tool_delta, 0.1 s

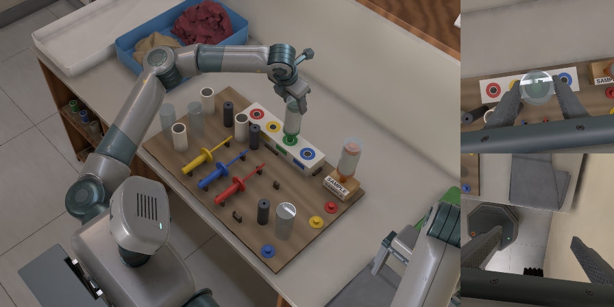R 341 984 403, 0 100 0, 68 0 -74, 128. L 199 1212 1112, 25 94 23, 68 0 -74, 57. Base. Camera 1461, 0 80 60, 100 0 0

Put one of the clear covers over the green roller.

R500500500500500500500 L499500504500500500497 B500500500
